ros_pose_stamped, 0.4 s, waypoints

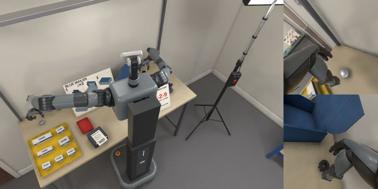R 608 -389 915, 0 0 -100, 33 94 0, 71, tips 17 3 124, 27 90 125, 6 90 125, -13 40 67. L 402 671 961, -1 0 -100, -24 -97 0, 71, tips 17 -3 124, 28 -90 125, 6 -90 125, -13 -40 66. Base. Camera -695 363 2290, 56 -32 -76, -44 -89 5
right_pose: {position: {x: 0.6083, y: -0.3889, z: 0.9146}, orientation: {x: -0.166, y: -0.986, z: 0.001, w: 0.000}}
right_gripper: {position: 0.0706}
right_thumb: {thumb_x: 0.0170, thumb_y: 0.0029, thumb_z: 0.1236}
right_index: {index_x: 0.0275, index_y: 0.0899, index_z: 0.1250}
right_middle: {middle_x: 0.0056, middle_y: 0.0901, middle_z: 0.1249}
right_ring: {ring_x: -0.0131, ring_y: 0.0402, ring_z: 0.0665}
left_pose: {position: {x: 0.4015, y: 0.6706, z: 0.9613}, orientation: {x: 0.992, y: -0.123, z: -0.005, w: 0.001}}
left_gripper: {position: 0.0706}
left_thumb: {thumb_x: 0.0171, thumb_y: -0.0032, thumb_z: 0.1237}
left_index: {index_x: 0.0275, index_y: -0.0902, index_z: 0.1248}
left_middle: {middle_x: 0.0056, middle_y: -0.0905, middle_z: 0.1246}
left_ring: {ring_x: -0.0131, ring_y: -0.0403, ring_z: 0.0665}
base: {forward: 0.0000, left: 0.0000, turn_left: 0.000}

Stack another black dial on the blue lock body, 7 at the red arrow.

right_pose: {position: {x: 0.6078, y: -0.3894, z: 0.9150}, orientation: {x: -0.167, y: -0.986, z: 0.000, w: -0.001}}
right_thumb: {thumb_x: 0.0170, thumb_y: 0.0026, thumb_z: 0.1237}
right_index: {index_x: 0.0276, index_y: 0.0899, index_z: 0.1249}
right_middle: {middle_x: 0.0056, middle_y: 0.0897, middle_z: 0.1249}
right_ring: {ring_x: -0.0133, ring_y: 0.0403, ring_z: 0.0661}
left_pose: {position: {x: 0.4009, y: 0.6831, z: 0.9237}, orientation: {x: 0.995, y: -0.098, z: -0.002, w: -0.002}}
left_gripper: {position: 0.0707}
left_thumb: {thumb_x: 0.0172, thumb_y: -0.0026, thumb_z: 0.1234}
left_index: {index_x: 0.0273, index_y: -0.0904, index_z: 0.1243}
left_middle: {middle_x: 0.0056, middle_y: -0.0906, middle_z: 0.1246}
left_ring: {ring_x: -0.0131, ring_y: -0.0402, ring_z: 0.0666}
